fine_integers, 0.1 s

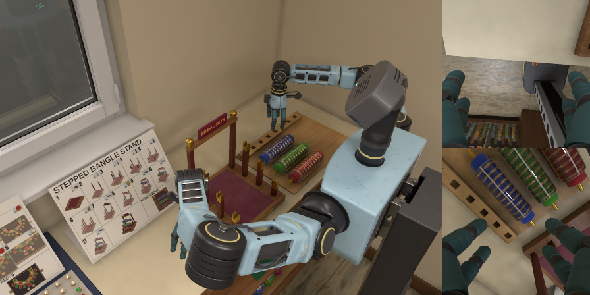R 513 -332 220, 0 0 -100, -71 70 0, 64, tips 19 -40 131, 19 40 131, -19 40 131, -19 -40 131. L 368 300 256, 0 0 -100, 0 -100 0, 112, tips 19 66 131, 19 -66 131, -19 -66 131, -19 66 131. Base. Camera -110 755 1174, 48 -57 -66, -77 -64 0
51260,-33228,22016,12176,-28939,15,6418,1880,-4027,13120,1857,4011,13109,-1857,3998,13126,-1857,-4031,13095,36768,29955,25594,31404,0,-30,11170,1856,6612,13103,1857,-6615,13100,-1857,-6615,13100,-1857,6615,13100,0,0,0

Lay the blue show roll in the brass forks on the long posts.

51363,-34140,19741,15032,-27607,-27,6470,1879,-4047,13120,1857,4056,13070,-1857,4034,13126,-1857,-4067,13095,36771,29963,25588,31405,0,-16,11170,1856,6612,13103,1857,-6616,13100,-1857,-6616,13100,-1857,6616,13100,5,-3,-1
